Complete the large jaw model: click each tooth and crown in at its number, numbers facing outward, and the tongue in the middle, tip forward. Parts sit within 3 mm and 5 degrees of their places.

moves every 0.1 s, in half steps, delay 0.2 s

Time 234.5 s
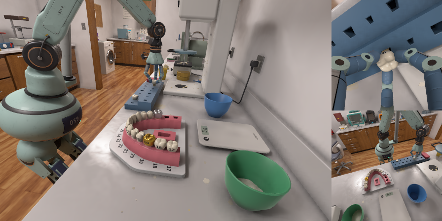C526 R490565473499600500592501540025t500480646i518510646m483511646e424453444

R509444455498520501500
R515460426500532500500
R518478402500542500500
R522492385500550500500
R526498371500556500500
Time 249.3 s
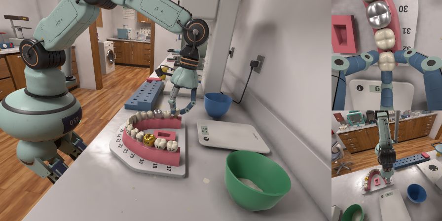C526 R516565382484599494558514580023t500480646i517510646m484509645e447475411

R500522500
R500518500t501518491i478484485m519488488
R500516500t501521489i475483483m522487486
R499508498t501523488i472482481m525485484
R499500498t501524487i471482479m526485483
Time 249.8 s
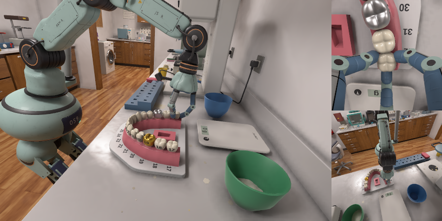C526 R516569382485599494558514580023t500479645i517509646m484509645e448476411

R499496498t501524487
R500492500t501524487
R500492500t501522489i474482482m523486485
Rt501524487i472481479m526484482
Rt501524487
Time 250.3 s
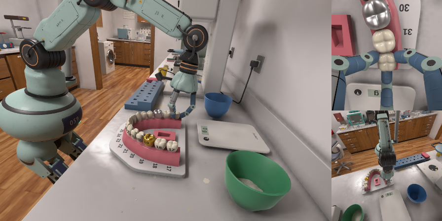C526 R516568382484599494558514580023t500480645i517510646m484509645e448476411

Rt501524487
Rt501518491i477485485m520487487
R500496500t500506497i492494496m507495496
R500498500t500499500i501500500m499500500
Rt500498500i502501500m498501500
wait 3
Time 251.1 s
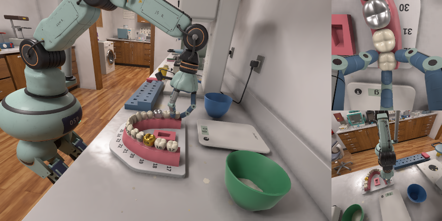C526 R516568382484599494558514580028t500477646i519511646m482510646e448476411

R500492500
R500480500
R500468500t500501500
R497462503500502500500t500495500i506503500m494504500
R486454520499510498500t500482501i516510500m483510501
R471454543499520498500t500477501i519512500m479512501
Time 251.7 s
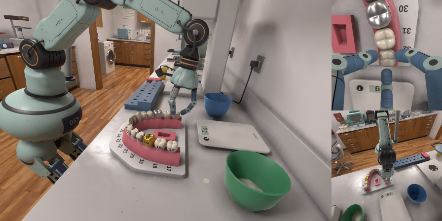C526 R516564382484599494558514580028t500477646i520511646m482511646e447475411

R456464568497532497500i515509500
R446482587496542495500
R441492606495552494500
R439498619495556494500
R442500625495558494500
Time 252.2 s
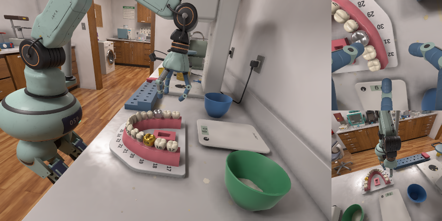C526 R507554396486599495575514564074t500454647i539523646m461522647e436462418

R446500627498560494500
R454500624498560494500
R461500626498560494500
R467500630500558494500
R474500631500558494500
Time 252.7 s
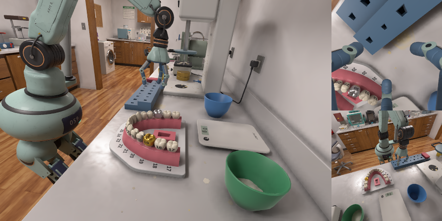C526 R492554429490599495598510515076t500454647i540523646m460523647e422450430

R481500630500558494500
R488500632500558494500
R492502634500560494500
R497502637503560495500
R504500639503560495500
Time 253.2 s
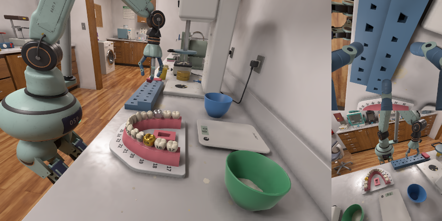C526 R486554460494600497594505466076t500454647i540523646m460523647e418449439

R511500638503558495500
R516506629502554496500
R517512615503548497500
R516520589505536496500
R512526566503526497500
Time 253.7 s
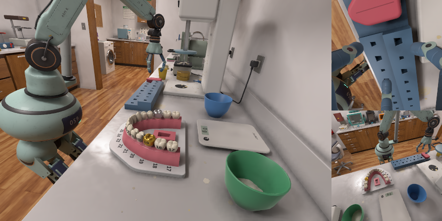C526 R487555500498600498558500419076t500454647i540523646m460523647e424455454

R507518536502514499500
R505506512
hold
R500500500502500499500
hold
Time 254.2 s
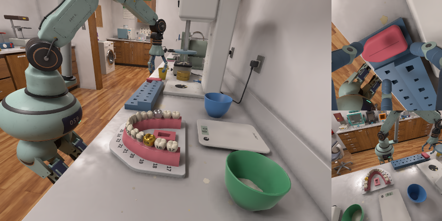C526 R490559515499600499540500408076t500454647i540523646m460523647e429462463

hold
R506512498500502503500
R509526498500502506500
R508538501
R503544500
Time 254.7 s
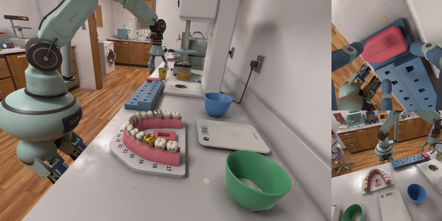C526 R490560514499600500539500408076t500454647i540523646m460523647e430462463

R500544500
R499540498
R500532500
R500526500
R500516500
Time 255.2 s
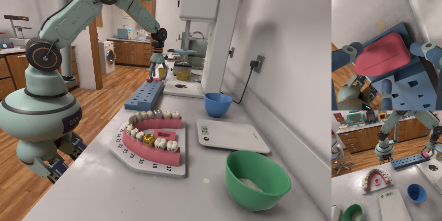C526 R491571514497600500539501408076t500454647i540523646m460523647e433467465

R499508498
R500504500
hold
hold
Rt500505500i496497500m504498500
